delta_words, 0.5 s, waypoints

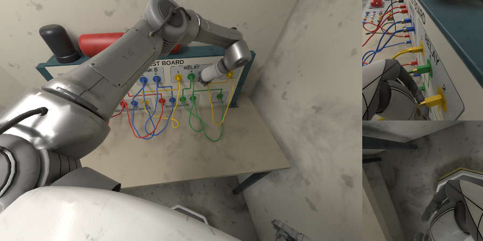R 318 596 26, -64 24 73, 25 96 -9, 9, tips 17 33 122, 18 69 124, 7 47 80, -11 44 71. L 131 452 635, 8 85 52, 97 -20 17, 0, tips 18 -43 121, 19 -61 121, 7 -48 68, -11 -47 60. Base. Head 22 52. Camera 697, 0 78 62, 100 0 0

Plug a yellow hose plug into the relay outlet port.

R down 1 away 4 tipaway 0 close 1t500500500i500500500m500500500r500500500 L left 2 down 1 away 2 tipaway 0t499500499i500501500m500501508r500502507 B501500500
